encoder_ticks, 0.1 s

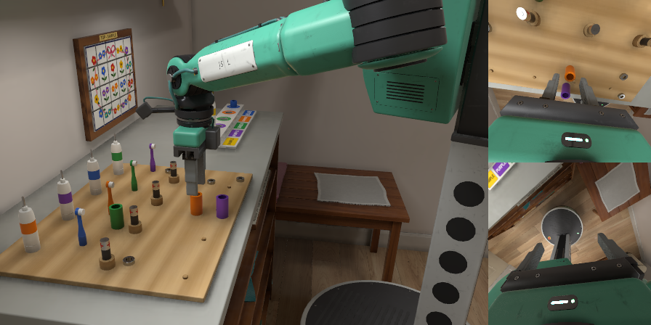R joints 117 45 -75 138 -52 98 -83, 302 -157 337, 0 0 -100, 0 -100 0, 110. L joints 65 109 -82 123 88 -73 37, 319 563 78, 0 1 -100, 37 -93 -1, 42. Torso joints 647. Base. Camera -154 1152 426, 49 -79 -38, -85 -53 2
3375,2565,1196,3614,1458,3160,1108,110,2788,3288,1119,3452,3046,1220,2474,42,647,0,0,2048

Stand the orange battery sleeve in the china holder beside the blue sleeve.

3375,2565,1196,3613,1458,3160,1108,110,2786,3286,1117,3451,3044,1223,2474,42,647,0,0,2048
